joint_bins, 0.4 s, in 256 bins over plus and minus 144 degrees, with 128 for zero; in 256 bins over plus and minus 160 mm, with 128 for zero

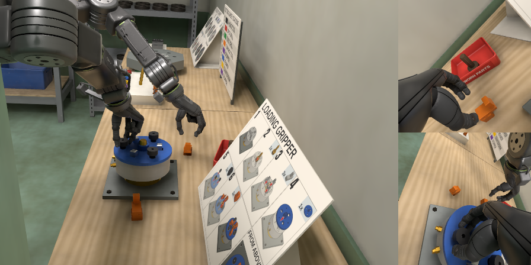R joints 107 22 -124 112 76 -37 39, 440 4 978, -10 -16 -98, 53 83 -19, 28, tips 11 19 105, 20 60 106, 5 59 105, -8 34 48, -18 34 44. L joints 94 34 -121 87 54 -41 72, 624 158 935, 0 0 -100, -100 9 0, 32, tips 13 -17 104, 20 -61 105, 6 -62 105, -8 -34 56, -18 -33 50. Torso joints 788. Base. Camera 538 -916 1447, 10 90 -43, 99 -8 7

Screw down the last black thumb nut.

117 129 141 117 152 111 65 95 129 128 128 128 128 128 128 128 128 128 126 130 128 128 131 128 128 128 128 128 128 128 102 128 128 128 128 128 128 128 128 128 128 128 128 128 128 128 128 128 128 128
